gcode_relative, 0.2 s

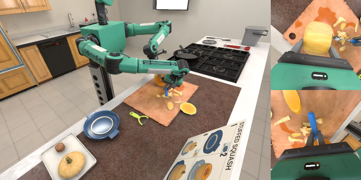R 680 -147 86, -41 14 -90, -86 -39 33, 15. L 574 -5 112, 38 17 -91, 41 -91 0, 85. Base. Camera 905 -860 618, -45 67 -59, 85 52 -6

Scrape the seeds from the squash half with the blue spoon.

T1 G91 G1 X23.9 Y4.0 Z11.8 A3.0 B-7.1 C-0.2 S0.0
T2 G91 G1 X11.7 Y6.3 Z2.4 A-3.1 B6.8 C-0.2 S60.3
